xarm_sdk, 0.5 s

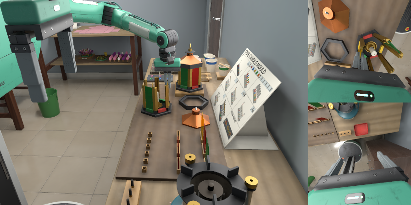R 404 -296 433, 0 0 -100, 0 -100 0, 110. L 567 371 136, 1 -1 -100, -100 2 -1, 2. Base. Camera 594 -660 575, -8 89 -45, 100 7 -3
right.set_servo_cartesian([403.5, -296.4, 433.4, -180.0, 0.1, 0.0])
right.set_gripper_position(850)
left.set_servo_cartesian([566.5, 371.5, 135.6, -179.6, -0.4, -91.2])
left.set_gripper_position(14)
base.move(0.0, 0.0, 0.0)

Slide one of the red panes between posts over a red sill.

right.set_servo_cartesian([403.7, -296.3, 433.4, -180.0, 0.1, 0.0])
left.set_servo_cartesian([566.9, 370.8, 135.3, -179.2, -0.2, -91.2])
left.set_gripper_position(137)
